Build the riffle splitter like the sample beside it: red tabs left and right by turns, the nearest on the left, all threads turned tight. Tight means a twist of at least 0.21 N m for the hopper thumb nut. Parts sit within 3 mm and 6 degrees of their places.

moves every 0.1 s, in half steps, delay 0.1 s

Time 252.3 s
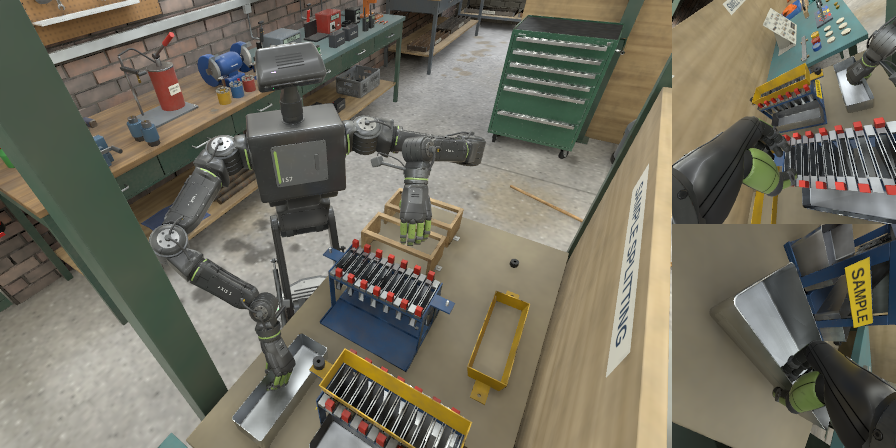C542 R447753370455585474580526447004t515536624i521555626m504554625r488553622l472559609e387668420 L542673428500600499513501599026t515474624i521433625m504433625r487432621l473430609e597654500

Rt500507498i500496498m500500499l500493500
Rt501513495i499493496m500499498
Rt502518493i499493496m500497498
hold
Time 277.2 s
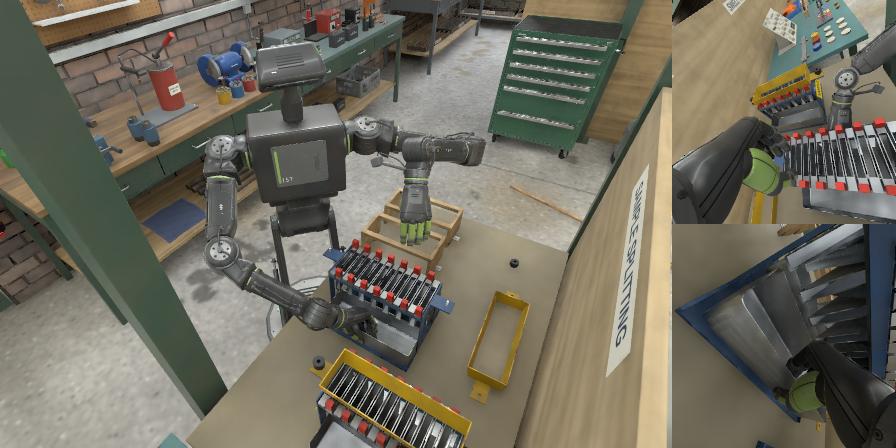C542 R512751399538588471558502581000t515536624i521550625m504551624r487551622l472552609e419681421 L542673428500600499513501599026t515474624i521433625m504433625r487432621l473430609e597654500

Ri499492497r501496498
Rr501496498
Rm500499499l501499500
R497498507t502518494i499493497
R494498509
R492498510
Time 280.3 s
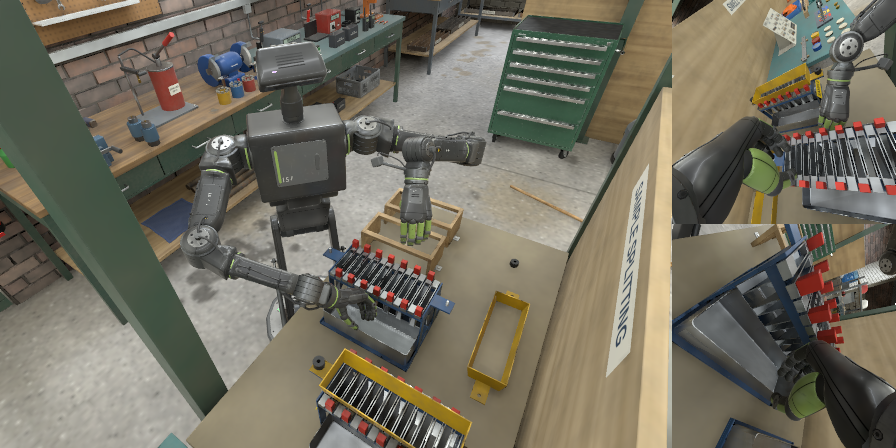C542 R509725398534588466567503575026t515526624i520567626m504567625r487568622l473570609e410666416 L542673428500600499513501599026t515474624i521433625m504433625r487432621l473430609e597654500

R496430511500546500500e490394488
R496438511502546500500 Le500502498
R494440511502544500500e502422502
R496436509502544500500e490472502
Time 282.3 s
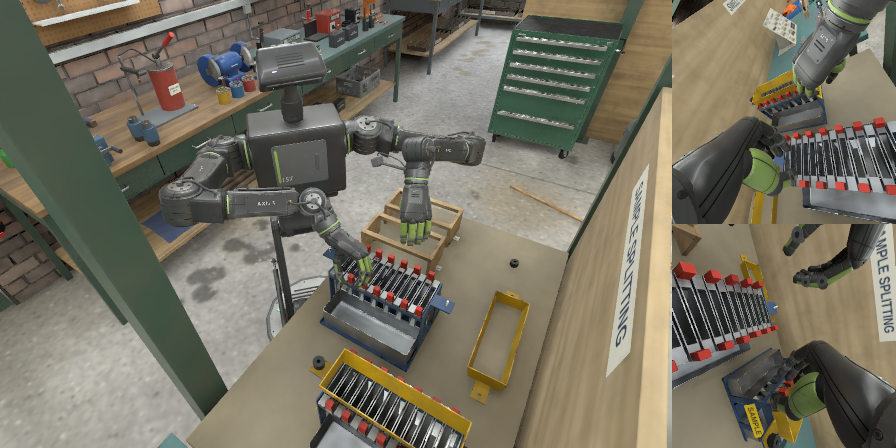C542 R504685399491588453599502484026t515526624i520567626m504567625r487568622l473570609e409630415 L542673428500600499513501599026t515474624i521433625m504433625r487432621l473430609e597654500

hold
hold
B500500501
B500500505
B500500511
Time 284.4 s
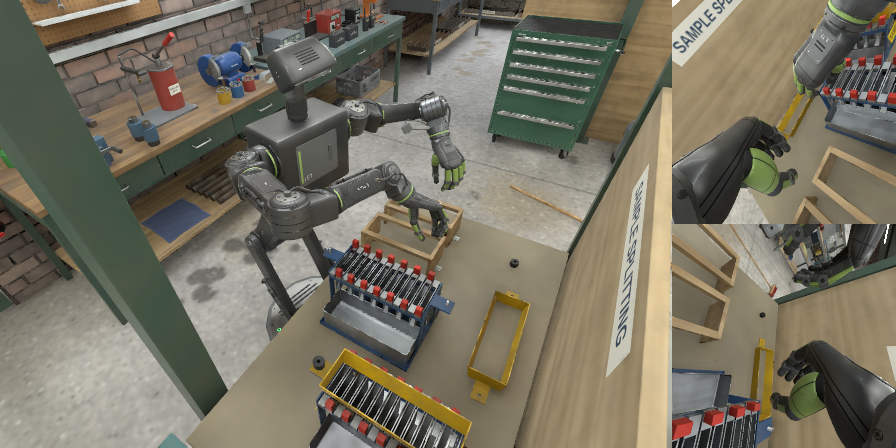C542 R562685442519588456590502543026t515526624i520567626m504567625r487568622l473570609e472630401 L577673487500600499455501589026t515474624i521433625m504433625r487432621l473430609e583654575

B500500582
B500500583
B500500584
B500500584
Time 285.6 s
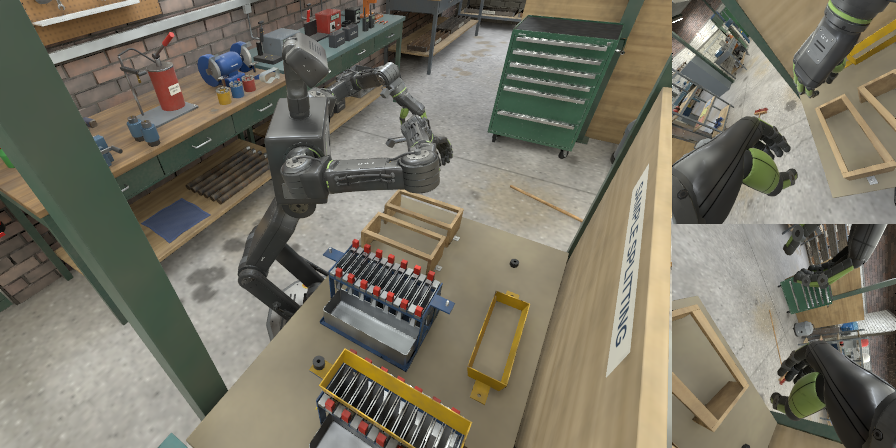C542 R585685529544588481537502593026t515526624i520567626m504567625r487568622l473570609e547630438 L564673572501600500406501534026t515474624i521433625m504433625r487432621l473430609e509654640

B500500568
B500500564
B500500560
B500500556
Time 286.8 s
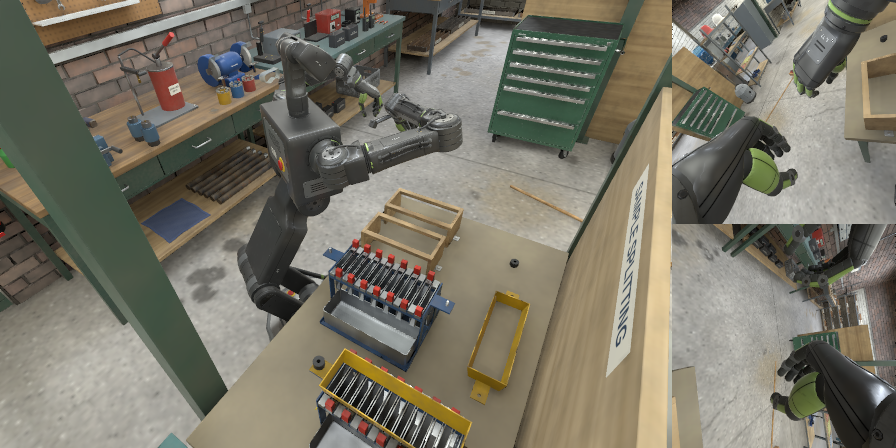C542 R566685580548588502493502600026t515526624i520567626m504567625r487568622l473570609e573630484 L529673610501600500401501490026t515474624i521433625m504433625r487432621l473430609e447654647

B500500507
hold
hold
hold
Rt500499501i501503500
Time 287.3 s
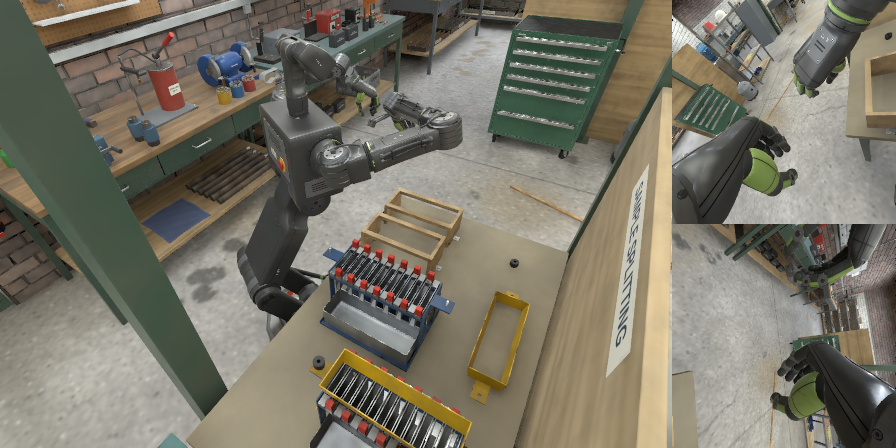C542 R565685582548588503491502600026t515526624i520567626m504567625r487568622l473570609e573630486 L527673611501600500401501488026t515474624i521433625m504433625r487432621l473430609e443654647

Rt499486502i501518500m500510501r500503500
Rt498465499i501538495m500529499r500515501l499510500
Rt498450490i500552485m500547492r500536497l498525496
Rt501454483i500545481m500549485r500552487l496544484
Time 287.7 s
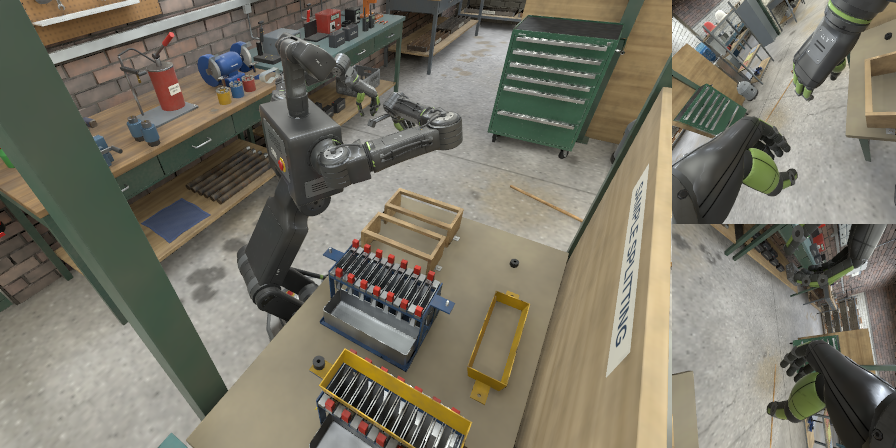C542 R565685582548588503491502600069t514505626i522593624m504585626r487577623l472575610e573630486 L527673611501600500401501488026t515474624i521433625m504433625r487432621l473430609e443654646

Rt501468482r500547482l495543476
Rl499529479
Rt501494494m500508494l501512488
Rt501498498r500504497l502505494
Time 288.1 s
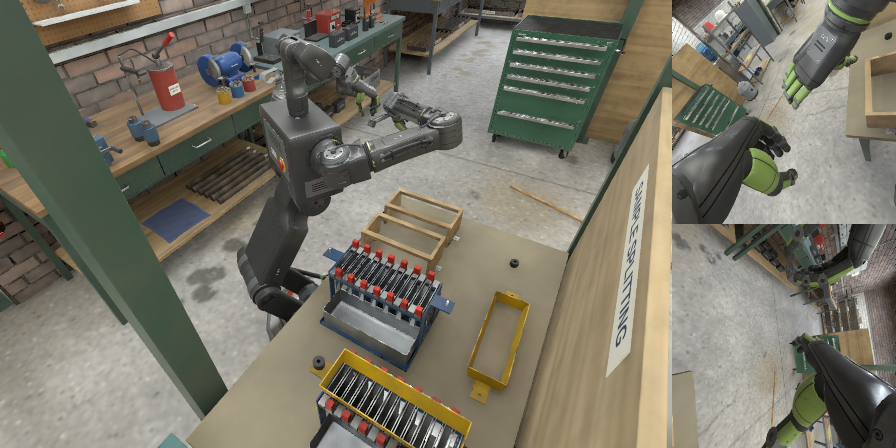C542 R565685582548588503491502600096t514465607i522629607m504626611r487629606l468622587e573630486 L527673611501600500401501488026t515474624i521433625m504433625r487432621l473430609e443654647

R504500487500504500500t501506506i499490509m501494505r500489509l503491509
R514506467502512502500t500512510i499488510m501489510
R526512442505520505500i500489509m500489509r500489509
R537518418505530507500t500504504i500500499m500500499r500496503l501498502
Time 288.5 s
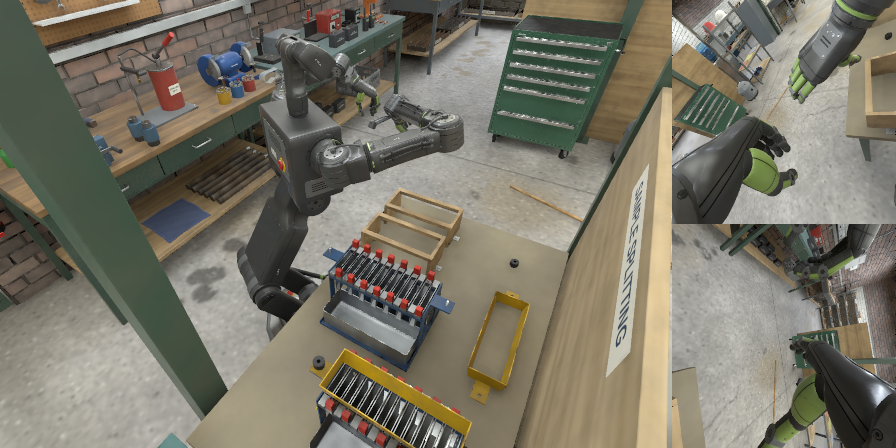C542 R567686578547588501497500600096t515471614i521620615m504621616r487620613l471616593e574631484 L527673612501600500401501488026t515474624i521433625m504433625r487432621l473430609e443654647

R545522404505536507500t500503501i500499500m500500498e508514423
R546524398505538507500t500498498i500498501m500498501
R547522395505540507500t500500499i500497503l500499501
R549524393506540509500t500501501
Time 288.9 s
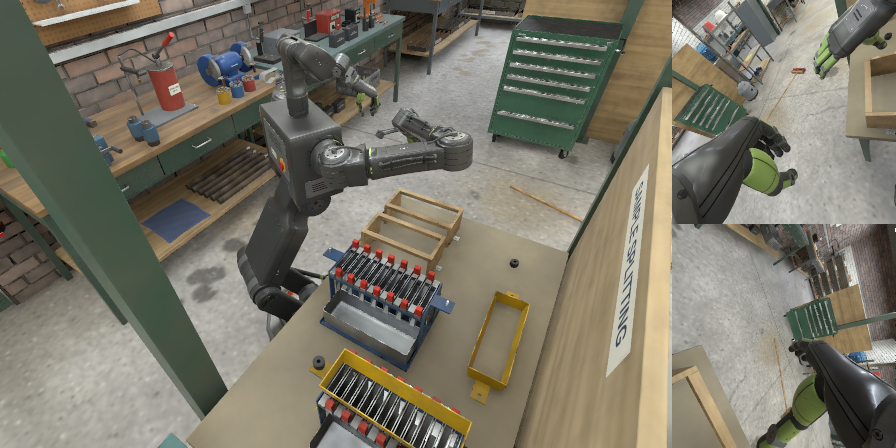C542 R577691556542591493524496597096t515475615i521618616m504619617r487618615l472615594e576635467 L527673611501600500401501488026t515474624i521433625m504433625r487432621l473430609e443654646

R549524393506540509500t500503502m500501500
R549524393505540507500t500501501m500500501e479518410
R549524393505540507500t500503501i500498501m500499500e473514411
R547524393507540507500t500500501i500499500m500499500e467514413
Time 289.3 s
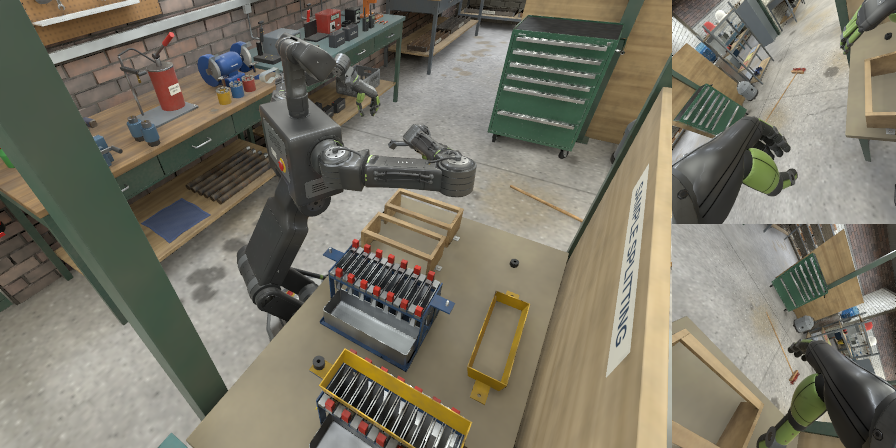C542 R588697533533594486553494585096t515477617i521617618m504618619r487618615l472614595e573641446 L527673611501600500401501488026t515474624i521433625m504433625r487432621l473430609e443654646

R543524392507540507500t500499500
R540526391505538507500t500499499i500501499
R538526389507538505500t500500499
R534522388509540502500i500501500
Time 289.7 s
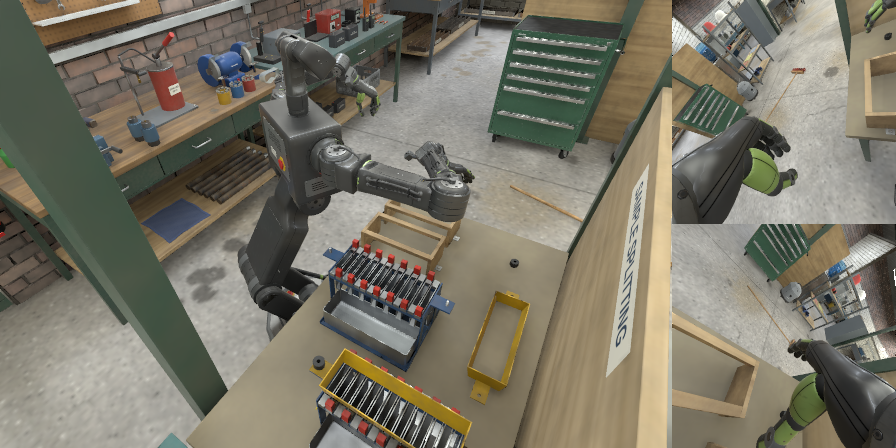C542 R597703509523596484576493565096t515477617i521616617m504617618r487618615l472614595e564644427 L528673611501600500401501488026t515474624i521433625m504433625r487432621l473430609e443653646

R529522387509540502500
R527524387509538502500
R525524385509538502500
R521522384508538500500
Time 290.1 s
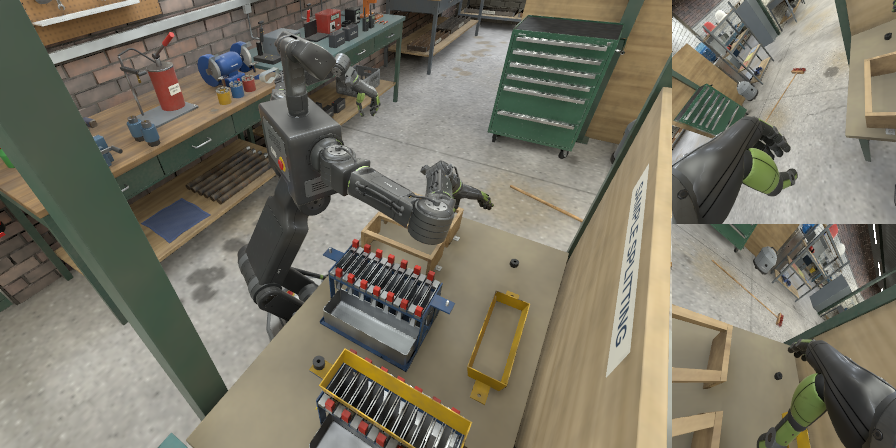C542 R604709483516598485592491539096t515477617i521617617m504617618r487618615l472614595e551647411 L527673611501600500401501488026t515474624i521433625m504433625r487432621l473430609e443653646

R517522385508538499500
R515522383508538499500e440504461
R513522384508538499500e441504468
R509524384510538498500e444502474
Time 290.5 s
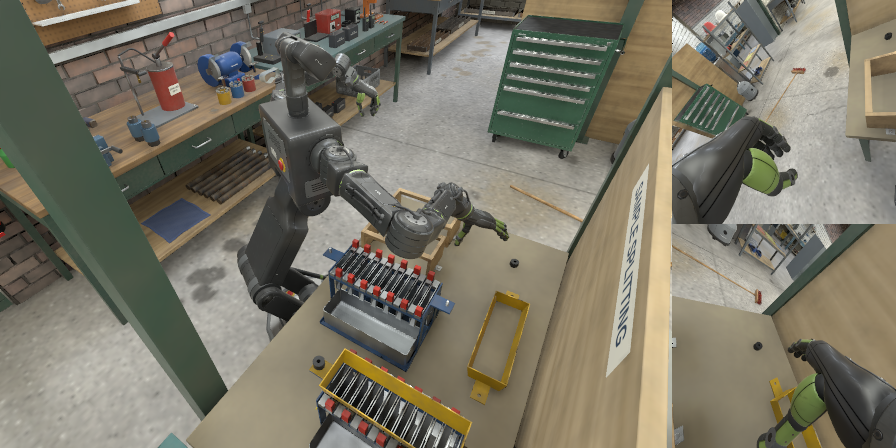C542 R608715457512598487599489510096t515477617i521617617m504617618r487618615l472614595e537647401 L528673611501600500401501488026t515474624i521433625m504433625r487432621l473430609e443654646

R509520384510536498500e449498479
R508522382508536499500e456500482 Le500502500
R510522382509538496500e463498489
R511522384509538496500e472498491
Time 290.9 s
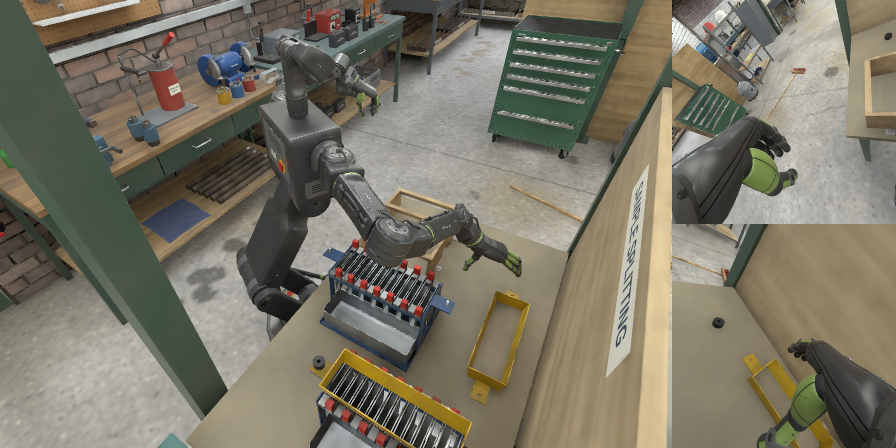C542 R610720431510599491598488481096t515477617i521617617m504617618r487618615l472614595e526648396 L527673611501600500401501488026t515474624i521433625m504433625r487432621l473430609e444654647

R509522384508538499500e477502494
R509522384508536499500
R508530401507532497500
R504550436506522497500
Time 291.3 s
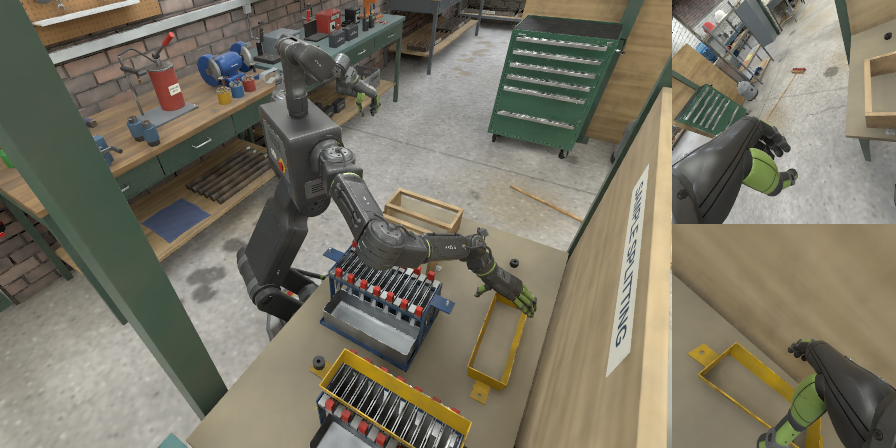C542 R612726406510599496588489454096t515477617i521617617m504617618r487618615l472614595e521648394 L528673611501600500401501488026t515474624i521433625m504433625r487432621l473430609e444654646

R502556469502510498500
R500548490
R498534500
R496518501
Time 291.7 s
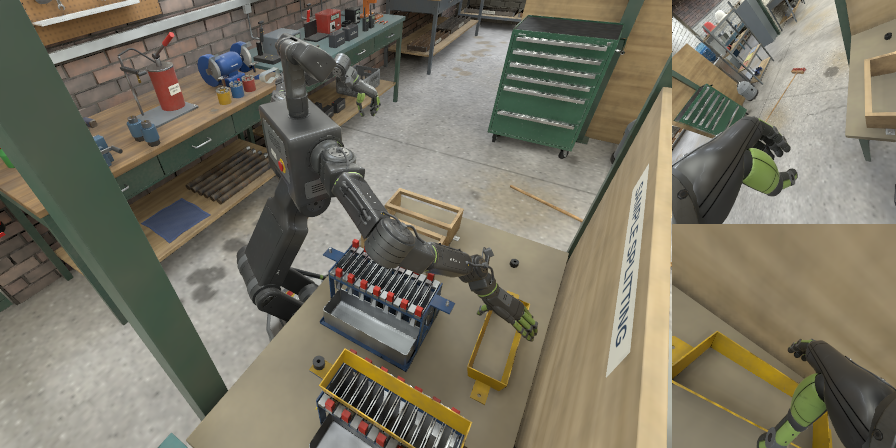C542 R613737399511599497584489448096t515477617i521617617m504617618r487618615l472614595e526648396 L528673611501600500401501488026t515474624i521433625m504433625r487432621l473430609e444654646

R496506501
hold
R498498502
hold
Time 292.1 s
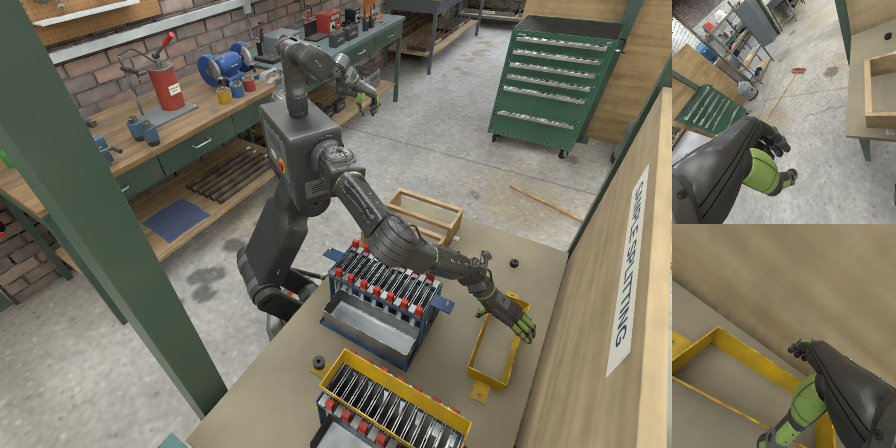C542 R613739399511599497584489448096t515477617i521617617m504617618r487618615l472614595e528648396 L528673611501600500401501488026t515474624i521433625m504433625r487432621l473430609e444654646

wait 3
R499496504
hold
R499496504
R498496502
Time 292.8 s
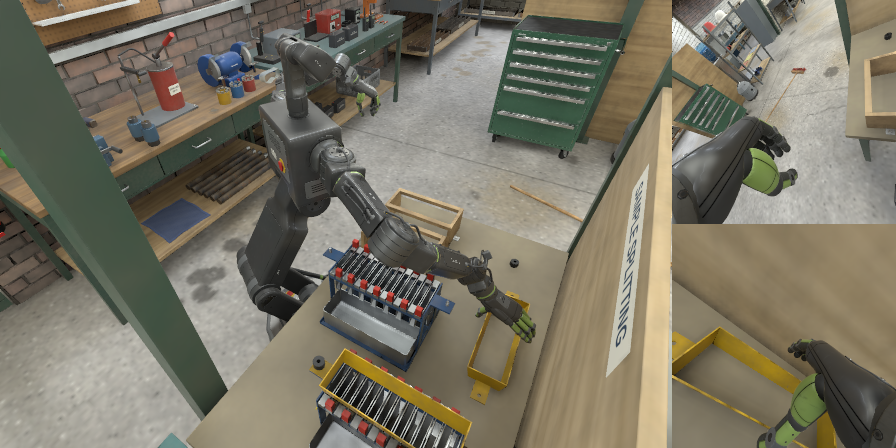C542 R613739400511599496584489448096t515477617i521617617m504617618r487618615l472614595e528648396 L528673611501600500401501488026t515474624i521433625m504433625r487432621l473430609e444654646

hold
hold
R498510502500502500500
R499528504
R501542506
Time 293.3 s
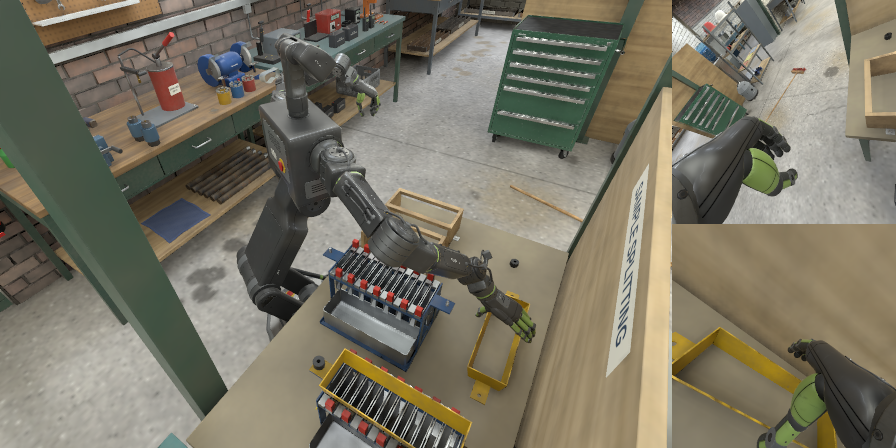C542 R613740400511599497584489447096t515477617i521617617m504617618r487618615l472614595e529648397 L528673611501600500401501488026t515474624i521433625m504433625r487432621l473430609e444654646

R499548504
R498540502
R498528500
R496516501
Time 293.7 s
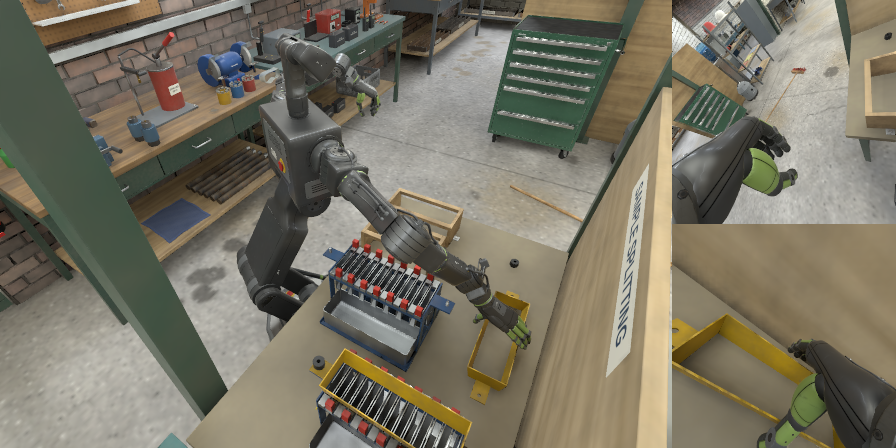C542 R614750401511599496584489447096t515477617i521617617m504617618r487618615l472614595e536650400 L528673611501600500401501488026t515474624i521433625m504433625r487432621l473430609e444654646

R496508499
R498502500
hold
hold
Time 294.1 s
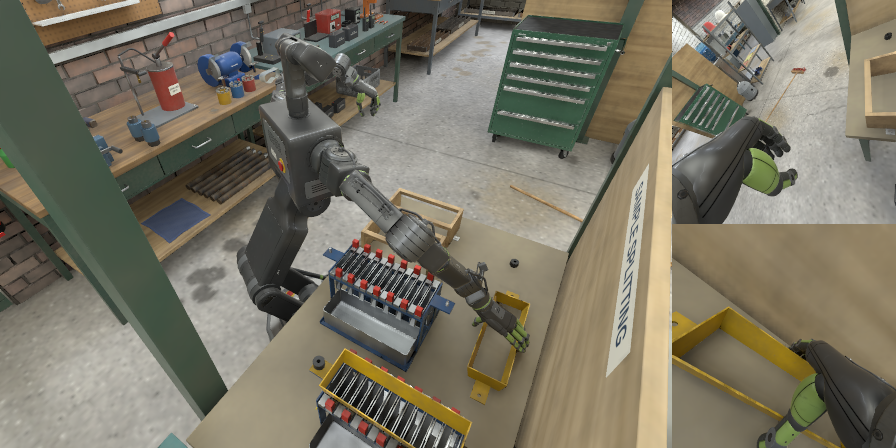C542 R613753401511599496584489447096t515477617i521617617m504617618r487618615l472614595e539651402 L528673611501600500401501488026t515474624i521433625m504433625r487432621l473430609e444654646

Rt500500501i500497502m500499502r500497502l500498502
Rt500504503i500494504m500496503r500495503l500495504
Rr500495503
Rt500504502i500499500m500494503r500495503l500496503
Rm500495503r500496503l500492505
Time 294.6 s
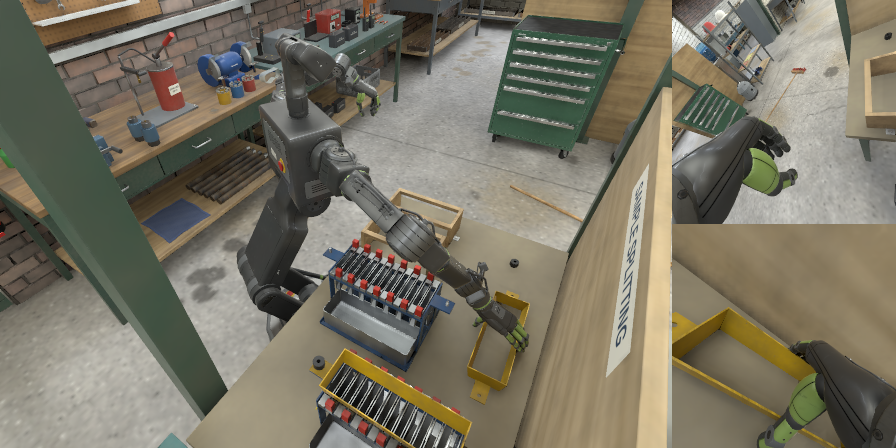C542 R614753401511599496584489447096t515479619i521614620m504614621r487614617l472610598e539651402 L528673611501600500401501488026t515474624i521433625m504433625r487432621l473430609e444654646

Rt500502501m500495503r500496503
Rt500504502m500496503r500495503
Rt500505503i500501500m500495502r500494502l500501499
Rt500500499m500495501r500493501
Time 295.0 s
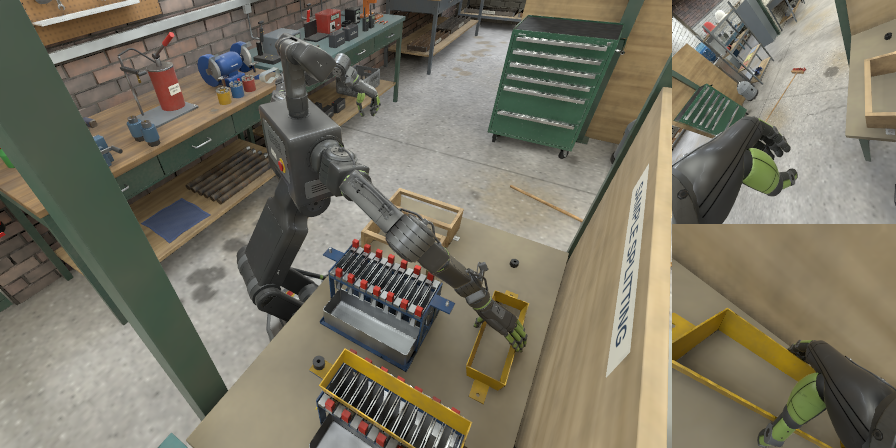C542 R614753401511599496584489447096t515482620i521614619m504609624r487609621l472605602e539651402 L528673611501600500401501488026t515474624i521433625m504433625r487432621l473430609e444654646

Rt500500499m500494500r500499500
Rm500495500
Rm500495500r500502500
Rt500499500m500495500
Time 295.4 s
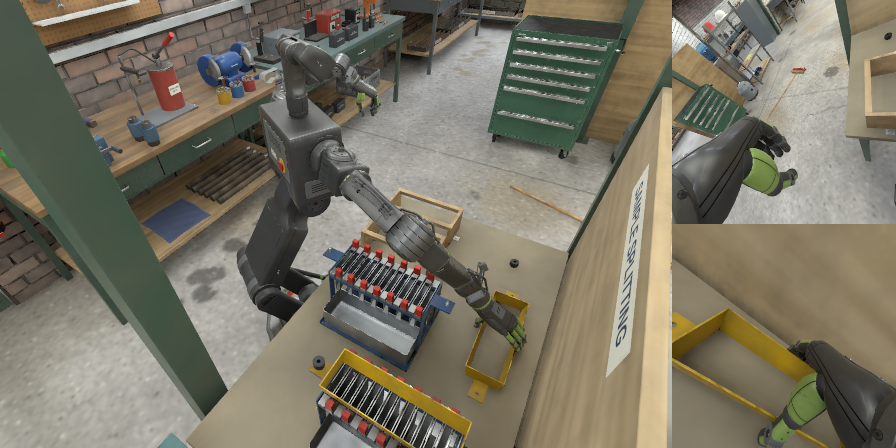C542 R614753401511599496584489447096t515482619i521615619m504601625r487607621l472607600e539651402 L528673611501600500401501488026t515474624i521433625m504433625r487432621l473430609e444654646

Rm500499500
Rt500511503i500492503m500497500r500498501
Rt501531506i500483506m500492501r500496501l500499501
Rt501546503i499475506m500486500r500493502
R498498500t501542502i499477505m500483500r501491502
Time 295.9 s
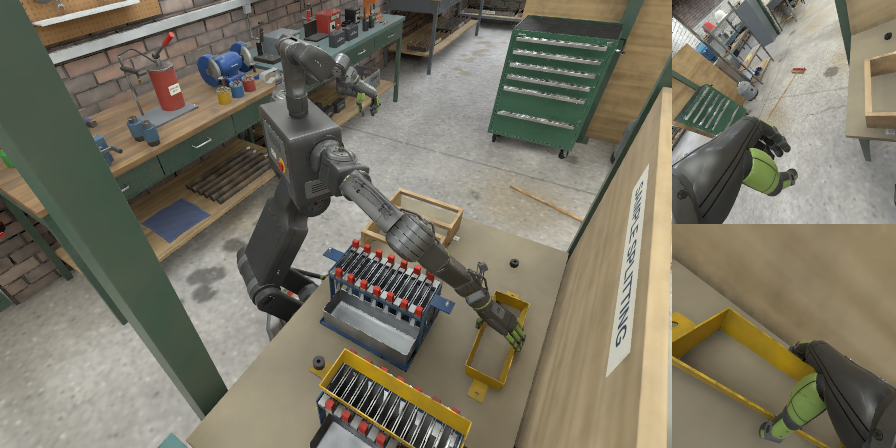C542 R613753401511599496584489447096t516490622i521610621m504601625r487607622l472606601e539651402 L528673611501600500401501488026t515474624i521433625m504433625r487432621l473430609e444654646

Rt500539501i499476505m500480499r501491502l500499501
Rr501490502l500498501
Rt498537500i500476505
Rt497537500l500497502
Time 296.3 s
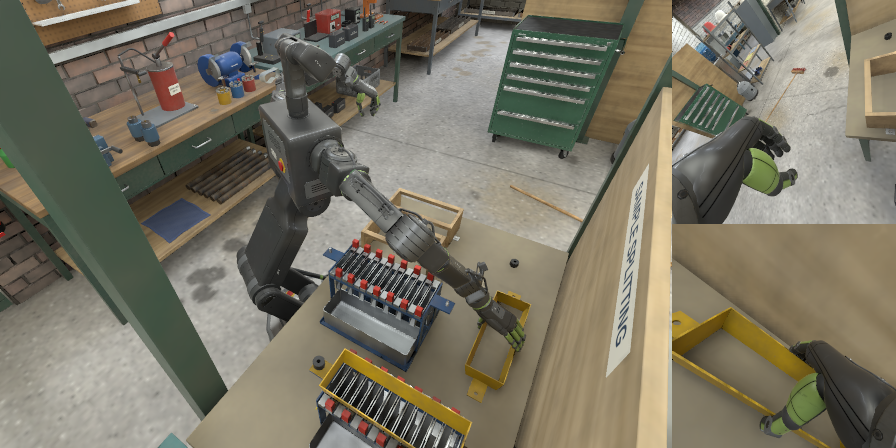C542 R613753401511599496584489447096t517494623i520609621m503601625r487606622l472606601e538651402 L528673611501600500401501488026t515474624i521433625m504433625r487432621l473430609e444654646

Rt496537500l500499500
hold
R498498500t495536500m502477500r501489503l501496502
hold
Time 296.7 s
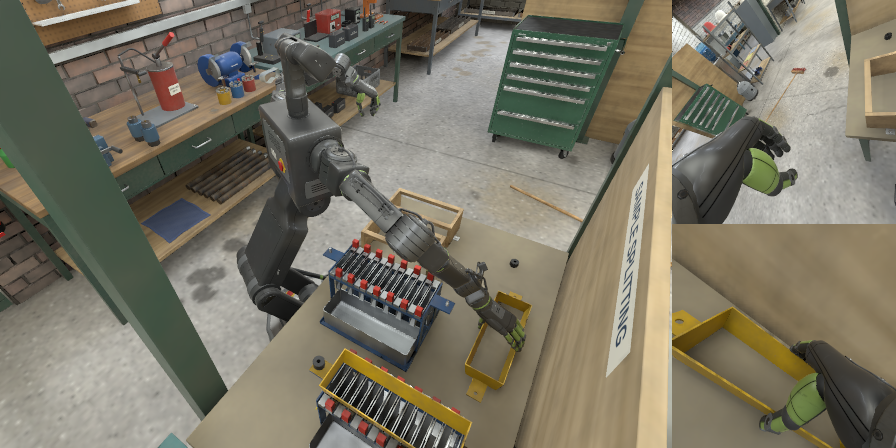C542 R613753401511599496584488447096t518495624i520611620m503603625r487607621l472605602e538651402 L527673611501600500401501488026t515474624i521433625m504433625r487432621l473430609e444654646

R498494500t493536499i501474506l500496502
R498490500
R500482500m501477499r502489502l499497502
R498474502
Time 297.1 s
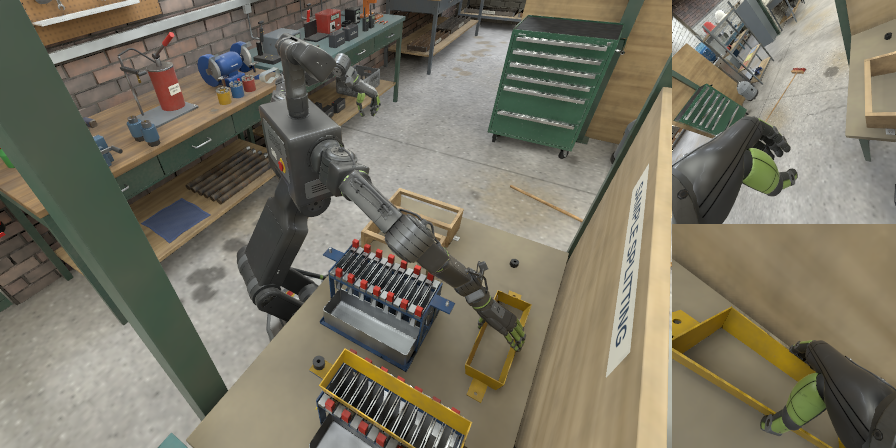C542 R613752401511599496584489447096t517495623i521610621m504603626r487607621l473603603e538651401 L528673611501600500401501488026t515474624i521433625m504433625r487432621l473430609e444654646

R498464500
R498454500500500500500t493536499i501474506l499498501
R498450500
R498452502r501490503l500498501
